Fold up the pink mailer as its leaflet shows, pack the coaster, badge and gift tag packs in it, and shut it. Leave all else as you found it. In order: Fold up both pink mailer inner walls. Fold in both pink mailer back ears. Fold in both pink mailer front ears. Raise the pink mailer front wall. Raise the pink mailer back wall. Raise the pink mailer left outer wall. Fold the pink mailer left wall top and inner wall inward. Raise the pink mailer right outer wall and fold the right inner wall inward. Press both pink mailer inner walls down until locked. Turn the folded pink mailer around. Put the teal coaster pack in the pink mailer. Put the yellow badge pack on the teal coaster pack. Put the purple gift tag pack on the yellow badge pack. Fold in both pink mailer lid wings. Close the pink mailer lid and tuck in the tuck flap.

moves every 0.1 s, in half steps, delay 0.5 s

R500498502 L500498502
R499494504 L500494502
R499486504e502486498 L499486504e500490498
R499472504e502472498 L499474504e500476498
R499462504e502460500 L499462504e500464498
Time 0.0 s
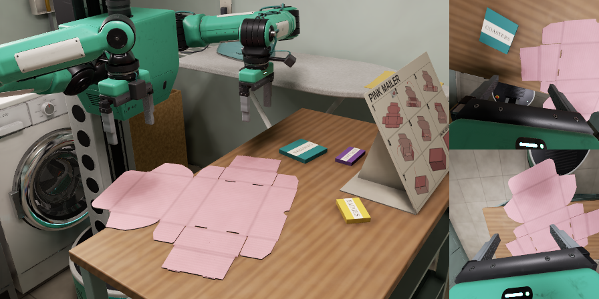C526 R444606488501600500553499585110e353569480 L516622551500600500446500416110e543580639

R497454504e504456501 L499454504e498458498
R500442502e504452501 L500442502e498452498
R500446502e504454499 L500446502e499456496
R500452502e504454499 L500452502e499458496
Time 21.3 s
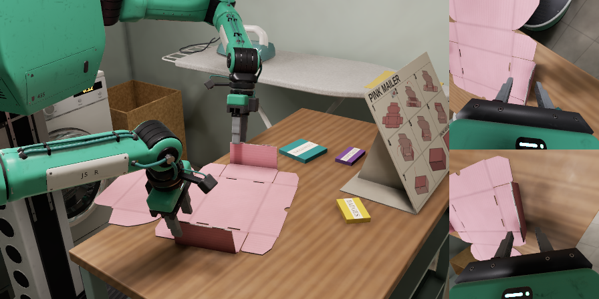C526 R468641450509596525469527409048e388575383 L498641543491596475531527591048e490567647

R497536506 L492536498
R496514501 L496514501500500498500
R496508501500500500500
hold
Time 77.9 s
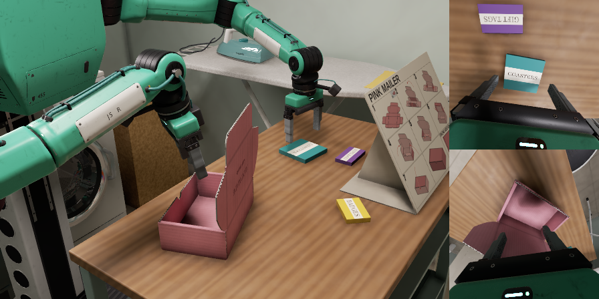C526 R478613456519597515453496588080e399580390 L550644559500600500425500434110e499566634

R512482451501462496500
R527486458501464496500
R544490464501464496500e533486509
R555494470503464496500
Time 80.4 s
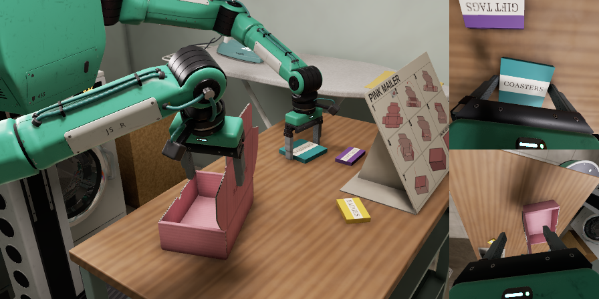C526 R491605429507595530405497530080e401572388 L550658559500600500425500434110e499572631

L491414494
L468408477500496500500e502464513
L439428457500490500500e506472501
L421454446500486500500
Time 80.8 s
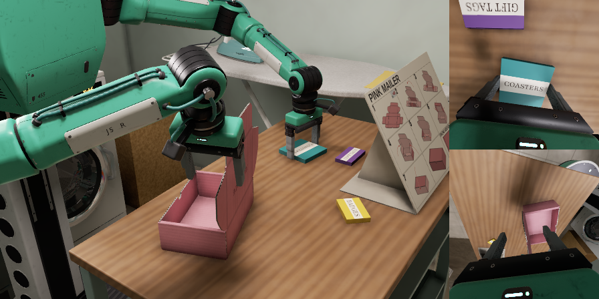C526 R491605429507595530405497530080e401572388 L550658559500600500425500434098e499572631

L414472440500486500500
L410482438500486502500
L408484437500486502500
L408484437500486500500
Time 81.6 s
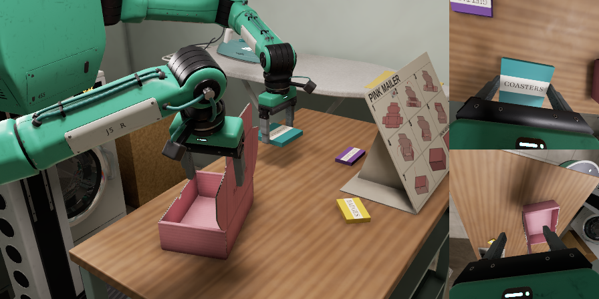C526 R491605429507595530405497530080e401572388 L525637542500600500435500424098e500566631

L421484425500484500500
L435486416500486500500
L445488406500486500500
L460490400498484500500e515512393
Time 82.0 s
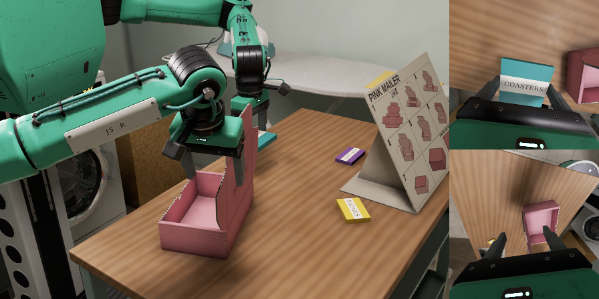C526 R491605429507595530405497530080e401572388 L507634529500600500443500418098e504568622

L471490397498484502500e509508392
L478490396498486500500e503506391
L480492394498486500500e497508391
L482504397498484500500e490512396
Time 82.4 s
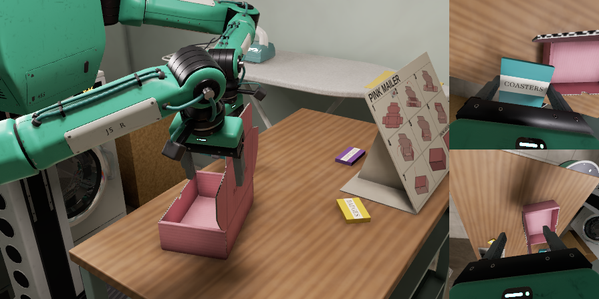C526 R491605429507595530405497530080e401572388 L492631511500600501453501412098e508572603

L482522403498484500500
L485556430
L492584460498496500500
L497602485
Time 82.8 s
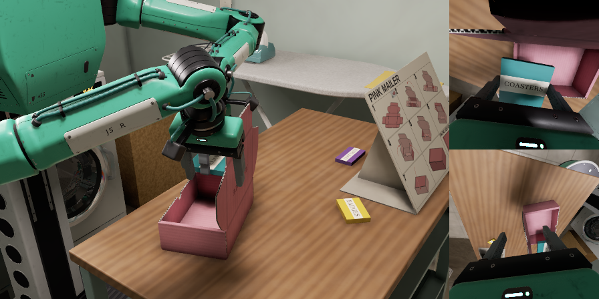C526 R491605429507595530405497530080e401572388 L487630489500600500463500407098e509574580

L500600500e481544492
L499576504
L501544504
L499518504
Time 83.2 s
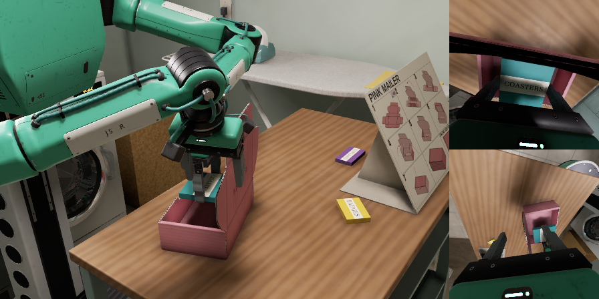C526 R491605429507595530405497530080e401572388 L484641473499600500471500404098e505580564

hold
hold
L499500504500500500512
hold
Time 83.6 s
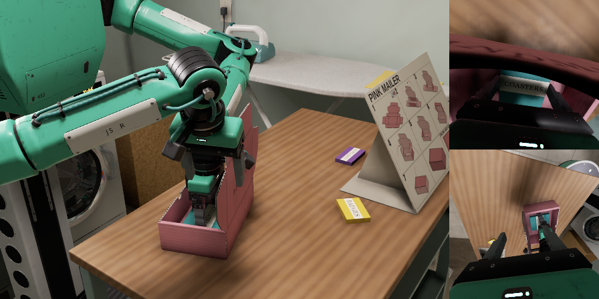C526 R491605429507595530405497530080e401572388 L484657472500600500471499404098e502587563

hold
hold
L500474502
L500430502
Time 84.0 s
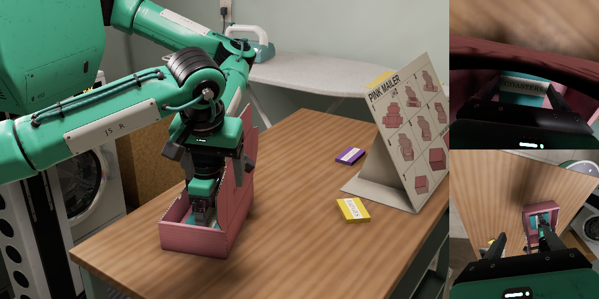C526 R491605429507595530405497530080e401572388 L484657472500600500471500404110e502588563

L501396506
L501388515e523444509
L505404536500500498500
L513428568501496494500
L516458595500494492500
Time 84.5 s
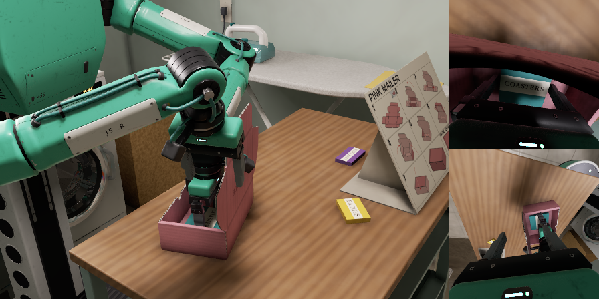C526 R491605429507595530405497530080e401572388 L484654473500600500471500404110e503585564

L520482608500494492500
L519498612499494494500
L521504612500492492500e500490612
L521504612500492492500e494486613
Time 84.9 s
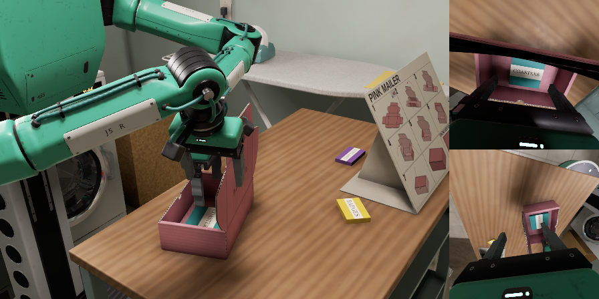C526 R491605429507595531405497530080e401572388 L485633477501600500471500404110e508575571

L521504612500494492500e486486611
L521504612502494492500
L521504610502494492500
L534504605500494492500
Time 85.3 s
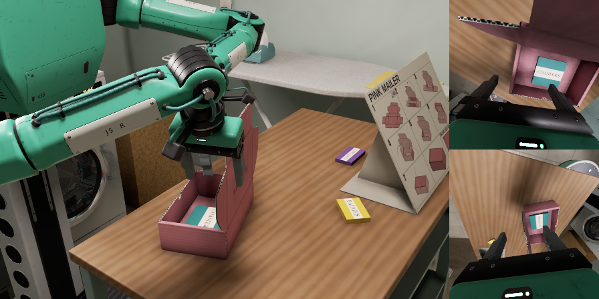C526 R491605429507595530405497530080e401572388 L490630500507600499476500403110e509573593

L556504590500492490500
L579502563500492490500e476478560
L600500530500492490500e491482525
L609498503500492490500e505488497
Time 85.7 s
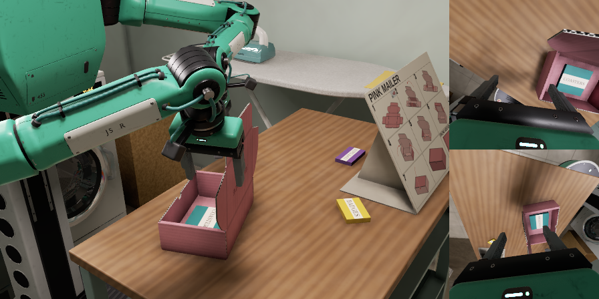C526 R491605429507595530405497530080e401572388 L495631523513599499481502402110e505570618

L610498489500494490500
L609496485500494490500
L611496485498494491500
L609498483498494491500
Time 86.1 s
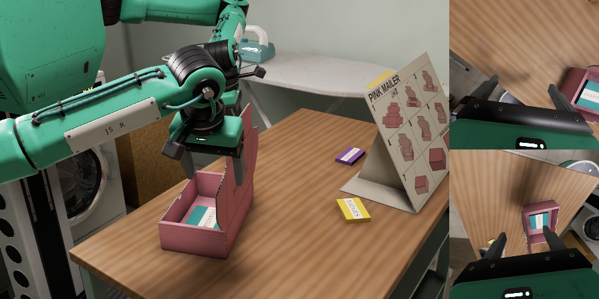C526 R491605429507595530405497530080e401572388 L508632539520598499486502401110e500566632

L608500478498494489500e519502453
L598502460500492488500e525502434
L580508434500492488500e527512416
L554516411498492487500e526520399
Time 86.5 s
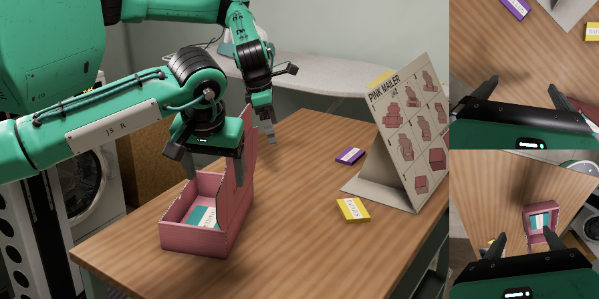C526 R491605429507595530405497530080e401572388 L532632537526596500491503400110e502566628

L526520397498494489500e521522392
L506522389498494489500e516522389
L498522387498494489500
L496524387498494489500
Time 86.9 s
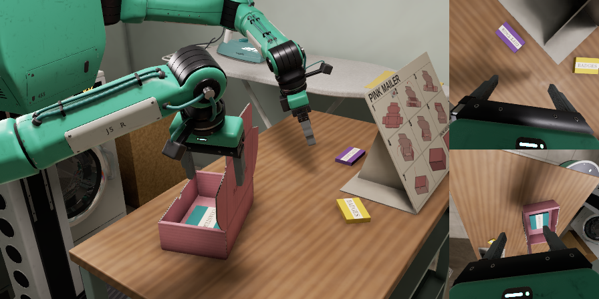C526 R491605429507595530405497530080e401572388 L554633531533595501496502400110e507567615

L497524389500494492500
L495524389500494492500
L495522389498494489500e480516376
L495516413498496491500
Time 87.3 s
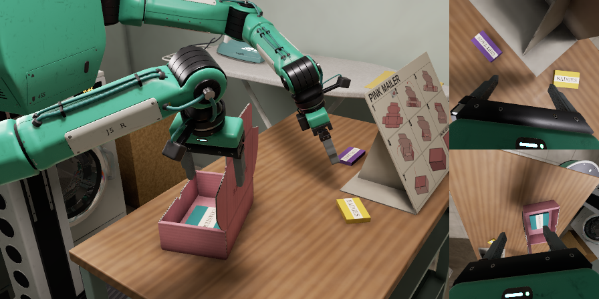C526 R491605429507595530405497530080e401572388 L560637510539592502502501400110e510571594

L495506454
hold
hold
L498498502
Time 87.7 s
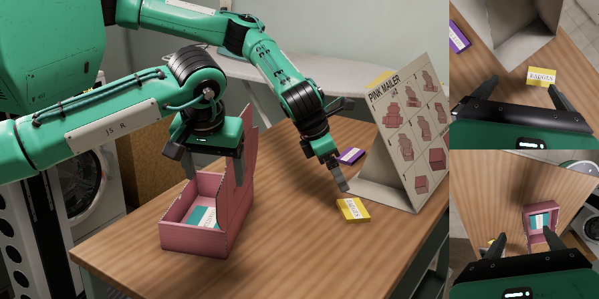C526 R491605429507595530405497530080e401572388 L560643487544590504506501400110e507575570

hold
L500502500
L513516505
L527532509
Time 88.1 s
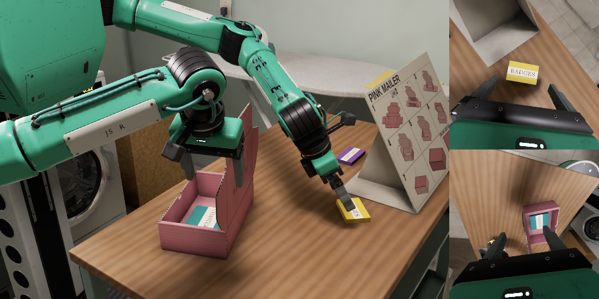C526 R491605429507595530405497530080e400572388 L560645478547588504508500400110e506576564

L531544510
L527546509
L519534506
L511520504
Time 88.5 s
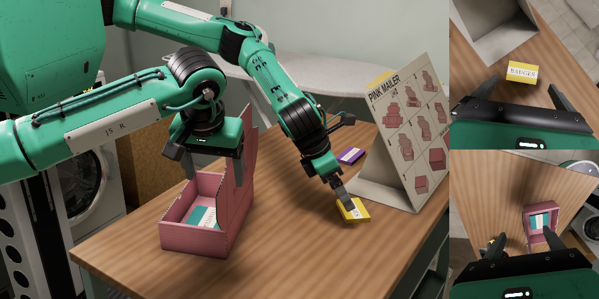C526 R491605429507595530405497530080e400572388 L560645478547588504508500400110e506577563

L506508503
hold
L498498502
hold
